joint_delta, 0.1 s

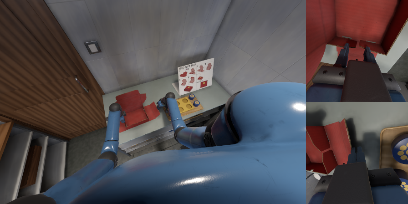R joints 14 10 76 23 -81 -17, 523 -243 41, 20 34 -92, 4 -94 -35, 5. L joints -16 14 80 -1 -89 -73, 517 95 69, 9 0 -100, -100 -1 -9, 43. Torso joints 785. Base. Camera 85 -27 898, 51 -19 -84, -35 -94 0

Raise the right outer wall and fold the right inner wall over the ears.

R518518455590485480530 L498497471494548508499 T498 B500500501
